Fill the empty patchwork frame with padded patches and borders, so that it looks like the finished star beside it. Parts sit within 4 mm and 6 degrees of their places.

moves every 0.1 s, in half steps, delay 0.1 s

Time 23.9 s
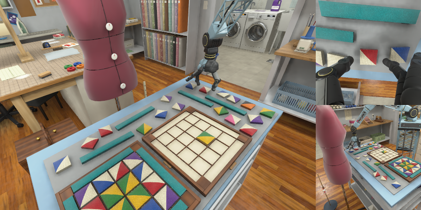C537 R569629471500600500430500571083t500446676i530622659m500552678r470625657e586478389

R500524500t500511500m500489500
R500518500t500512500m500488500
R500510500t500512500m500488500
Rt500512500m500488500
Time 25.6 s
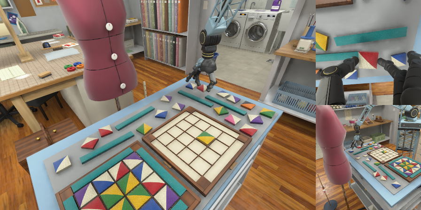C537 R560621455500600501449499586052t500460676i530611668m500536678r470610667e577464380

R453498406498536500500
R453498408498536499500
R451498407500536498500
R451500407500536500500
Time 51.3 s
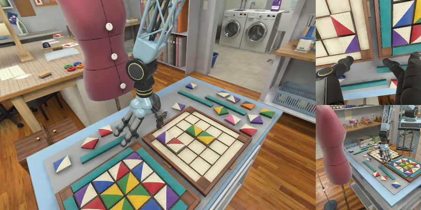C537 R478620368498600498411498454085t500445676i530619662m500553678r470624657e537452343

R394500496502528500500
R394498496502528500500
R395502500500528500500
R395506498500528502500
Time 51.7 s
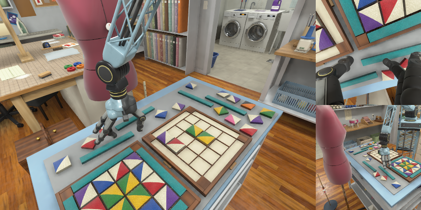C537 R456620367499600499404499473085t500445676i530619662m500553678r470624657e525461337

R395508498502528501500
R394512496502528500500
R397516498500528500500
R403520500500528502500
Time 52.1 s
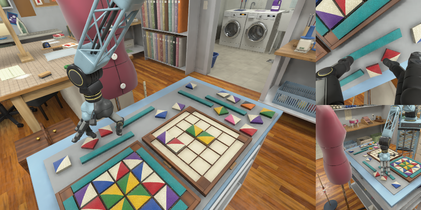C537 R433622367500600500400500494085t500445676i530619662m500553678r470624657e514476331

R416520500502526501500
R432520498502524501500
R454518499500518502500
R473512500500510502500
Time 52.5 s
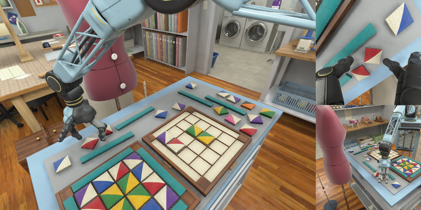C537 R417626367501600500401501513085t500445676i530619662m500553678r470624657e506494326

R486506501500504502500
R494504501500502502500
hold
R500500502
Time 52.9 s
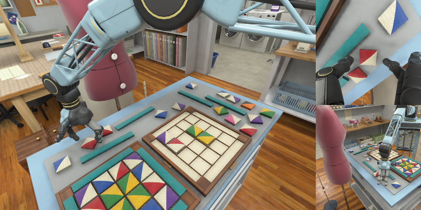C537 R414628367500600500401500517085t500445676i530619662m500553678r470624657e505500326

R500500500500500500500
hold
hold
hold
R502506500t500503500m500497500
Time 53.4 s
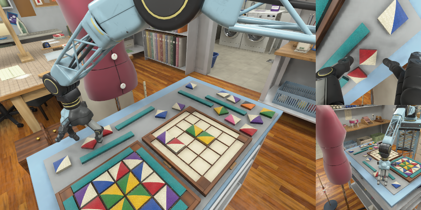C537 R414628367500600500401500517085t500445676i530619662m500553678r470624657e505500326

R502514500t500507500m500493500
R502522500t500510500m500490500
R500522500t500512500m500489500
R500518500t500512500m500488500
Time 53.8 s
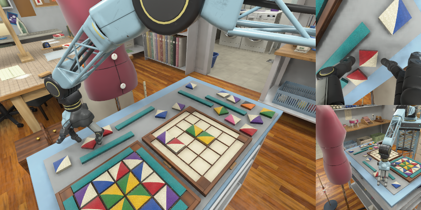C537 R414631367500600500401500517070t500452676i530619662m500545678r470624657e504502326

R500512500t500512500m500488500
Rt500512500m500488500
Rt500501500m500498500
Rt500502499i500504497m500496499r500497503
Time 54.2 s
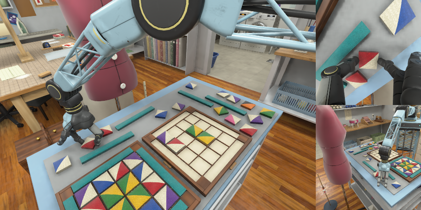C537 R414633367500600500401500517052t500461677i530619662m500536679r470624657e504504326

R500500500i500502499r500494505
R500488500i500499500r500493506
R502474500i500497502
R508462500500498500500i500498501r500495504
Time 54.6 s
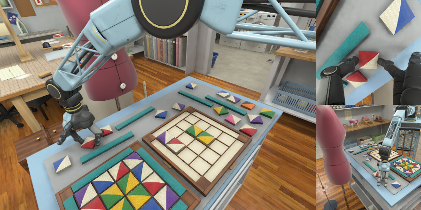C537 R414632367500600500401500517052t500461676i530617663m500536678r470619662e504503326

R519460504500496500500
R541462509500490500500
R565468513500484500500
R589474518500480500500
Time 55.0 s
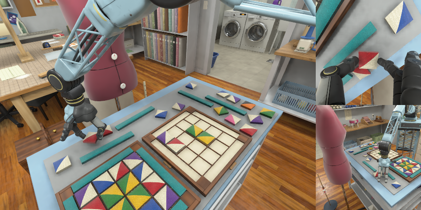C537 R420624368499600500401499512052t500461676i530612668m500536678r470615665e507492327

R599480520500476498500
R606486522500476498500
R606494522500476498500
R608498522500478498500
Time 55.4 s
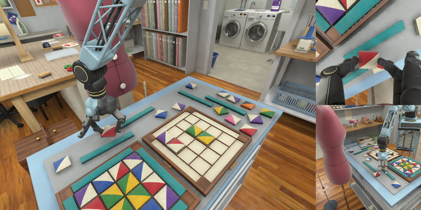C537 R441620372499600501400499495052t500461676i530612668m500536678r470615665e516474332

R606500520498478500500
R606498522498476500500
R606498522500476498500
R606500522500478498500
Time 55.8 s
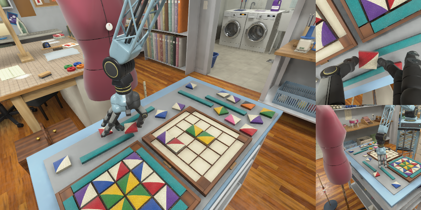C537 R464620377498600500403498477052t500461676i530612668m500536678r470615665e527462340

R606500522500478498500
R606498524500478500500
R606500522500478500500
R606500520498478499500
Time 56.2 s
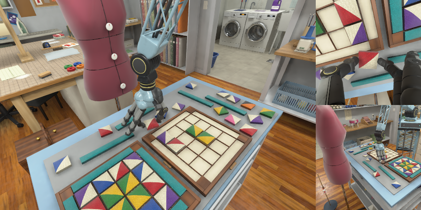C537 R487620381498600500408498461052t500461676i530612668m500536678r470615665e539454347

R604500521498476499500
R604502522500476500500
R600506521500478500500
R584512517500480498500
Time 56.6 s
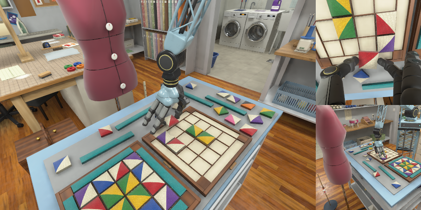C537 R509620385498600500416498446052t500461676i530612668m500536678r470615665e553449355

R569518514500482498500
R545518510500486500500
R528512504500492500500
R513506503500496498500
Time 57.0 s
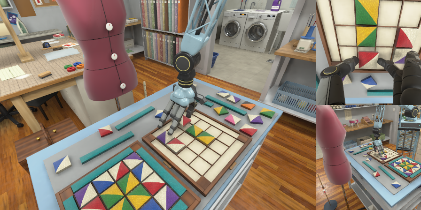C537 R522624388498600499423498436052t500461676i530612668m500536678r470615665e561449361

R504504501500498498500
hold
hold
R500500500
hold
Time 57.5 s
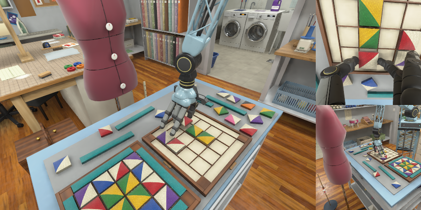C537 R523625388499600499424499435052t500461676i530612668m500536678r470615665e562449362

hold
hold
R500506502499500502500
R502514501497498505500
R503520503
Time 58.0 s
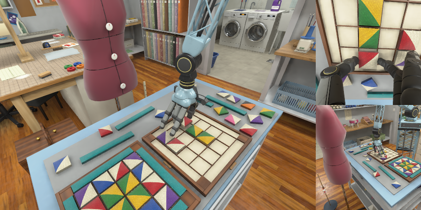C537 R523625388498600498424497435052t500461676i530612668m500536678r470615665e562450363

R502520500
R500514498
R500508500
R500504500
